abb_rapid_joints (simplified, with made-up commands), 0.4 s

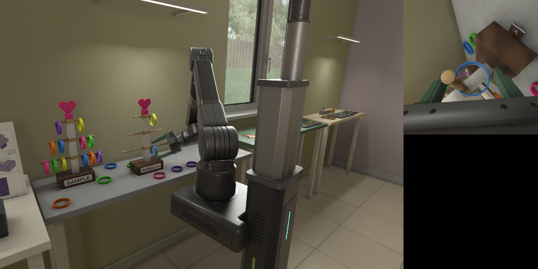R joints 36 56 90 82 66 -23, 548 -119 99, 64 65 -41, -60 9 -79, 76. Torso joints 451. Base. Camera -419 636 522, 63 -73 -27, -75 -66 3
MoveAbsJ [36.3,55.9,90.1,82.2,65.8,-23.1], v10, fine, tool0;
g_MoveTo 76.3;
Set_torso [450.7];
Set_base [0.0,0.0,0.0];

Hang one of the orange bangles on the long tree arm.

MoveAbsJ [39.3,50.7,87.7,71.2,59.7,-11.6], v200, fine, tool0;
Set_base [0.0,-0.1,0.0];
